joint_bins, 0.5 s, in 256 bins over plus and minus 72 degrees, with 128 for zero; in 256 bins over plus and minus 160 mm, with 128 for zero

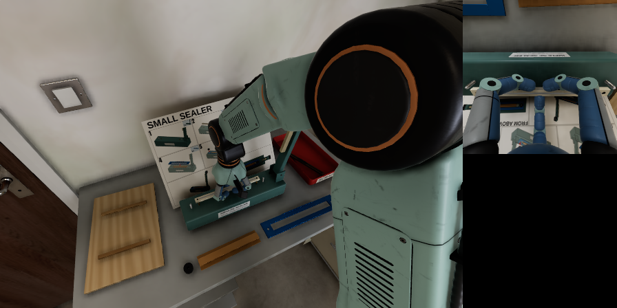R joints -11 15 115 -4 41 -53, 420 79 82, 4 -1 -100, 41 91 1, 17, tips 0 -17 131, 13 6 131, -16 9 132. Torso joints 281. Base. Camera 50 186 635, 67 -21 -71, -30 -96 0

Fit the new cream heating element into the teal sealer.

128 129 128 128 126 128 3 128 128 128 128 128 128 128 128 128 128 128 128 128
